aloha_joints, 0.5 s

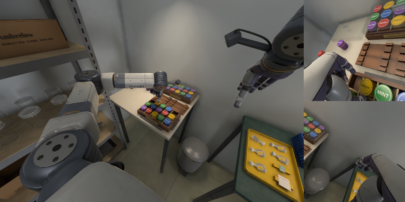R joints 117 21 -85 100 -99 93 -101, 519 -1 336, 0 0 -100, 100 0 0, 96, tips 15 -12 123, 21 106 124, 4 106 125, -13 107 122, -28 104 102. L joints 86 63 -90 107 50 -90 92, 566 376 103, 0 1 -100, -68 -73 -1, 33, tips 15 -14 124, 15 -80 126, 6 -44 74, -10 -40 66, -21 -39 59. Torso joints 643. Base. Camera 115 54 544, 59 49 -65, 64 -77 0
[1.501, 1.095, -1.562, 1.873, 0.872, -1.564, 1.614, 0.35, 0.015, -0.014, 0.124, 0.015, -0.080, 0.126, 0.006, -0.044, 0.074, -0.010, -0.040, 0.066, -0.021, -0.039, 0.059, 2.039, 0.360, -1.484, 1.753, -1.731, 1.623, -1.759, 1.00, 0.015, -0.012, 0.123, 0.021, 0.106, 0.124, 0.004, 0.106, 0.125, -0.013, 0.107, 0.122, -0.028, 0.104, 0.102, 0.643, 0.000, 0.000, 0.000]

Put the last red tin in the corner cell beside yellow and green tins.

[1.502, 1.092, -1.561, 1.871, 0.873, -1.567, 1.612, 0.35, 0.015, -0.014, 0.124, 0.015, -0.080, 0.126, 0.006, -0.044, 0.074, -0.010, -0.040, 0.066, -0.021, -0.039, 0.058, 2.038, 0.362, -1.484, 1.754, -1.731, 1.622, -1.761, 1.00, 0.015, -0.012, 0.123, 0.021, 0.106, 0.124, 0.004, 0.106, 0.125, -0.013, 0.107, 0.122, -0.028, 0.104, 0.102, 0.643, 0.000, 0.001, -0.018]
